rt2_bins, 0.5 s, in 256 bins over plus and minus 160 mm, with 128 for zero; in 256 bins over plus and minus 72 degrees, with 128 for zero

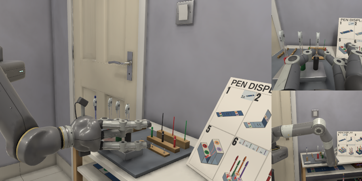R 623 -215 871, 82 57 0, 57 -82 1, 4, tips 0 -15 176, 30 100 174, 0 13 178, -30 100 174. Base. Camera 648 -931 1118, 1 98 -19, 100 0 3

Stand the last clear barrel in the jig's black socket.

0 127 127 129 128 128 128 244 128 122 129 128 128 128 128 136 130 128 128 128 128 128 128
